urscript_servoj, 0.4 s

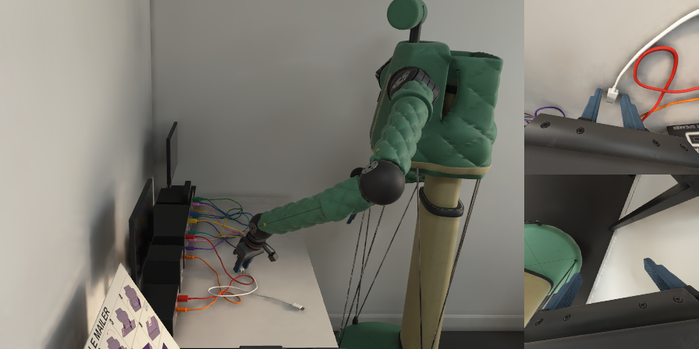R joints -48 9 -11 135 -16 -70 150, 246 -225 -5, 33 -15 -93, 68 -65 35, 110. L joints 40 70 -80 106 56 -34 8, 621 419 17, 35 -27 -90, 61 79 0, 34. Torso joints 871. Base. Camera 413 2043 889, 9 -95 -31, -99 -11 4
servoj([-0.8390, 0.1655, -0.2004, 2.3613, -0.2870, -1.2283, 2.6240]) # right
rq_move(0) # right
servoj([0.6900, 1.2172, -1.3961, 1.8555, 0.9804, -0.5896, 0.1461]) # left
rq_move(177) # left
set_torso([0.871])
set_base([0.000, 0.000, 0.0000])

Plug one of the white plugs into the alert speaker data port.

servoj([-0.8383, 0.1653, -0.2007, 2.3611, -0.2871, -1.2292, 2.6238]) # right
servoj([0.6901, 1.2158, -1.3966, 1.8531, 0.9835, -0.5888, 0.1436]) # left
rq_move(250) # left
